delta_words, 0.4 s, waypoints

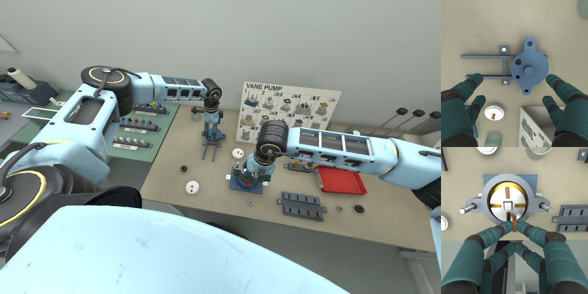R 124 500 203, 1 100 0, 99 -1 -17, 0, tips 19 -8 130, 19 8 131, -19 6 130, -19 -4 130. L -37 562 469, 0 100 0, 17 0 99, 88, tips 18 52 131, 19 -52 131, -19 -53 131, -19 52 131. Base. Head 21 57. Camera 1445, 0 84 54, 100 0 0

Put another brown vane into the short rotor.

R left 1 down 3 away 1 tipaway 0t500516492i500476487m500479488r500521487 L right 0 tipaway 0 close 1i500500500m500500500r500500500 B500500500
